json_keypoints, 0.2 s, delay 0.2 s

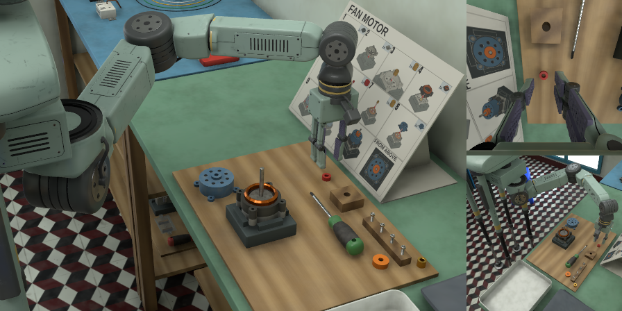R 763 87 75, -1 -1 -100, -100 0 1, 34. Base. Camera 122 -944 864, 32 77 -55, 92 -38 0
{"arm": {"points": [763.6, 87.8, 194.8, 790.1, 87.1, 74.7, 735.8, 87.0, 74.9]}, "base": [0.0, 0.0, 0.000]}

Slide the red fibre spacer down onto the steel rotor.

{"arm": {"points": [763.3, 88.1, 192.2, 790.6, 87.6, 72.2, 736.3, 87.5, 72.2]}, "base": [0.1, 0.0, 0.000]}
